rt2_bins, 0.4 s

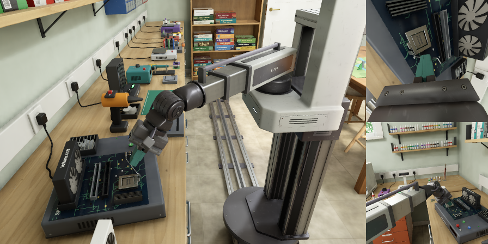R 578 407 114, 57 23 -79, 80 2 59, 0. Camera 449 987 555, -2 -87 -49, -100 4 -3

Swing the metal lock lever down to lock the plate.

0 156 132 120 126 145 132 255
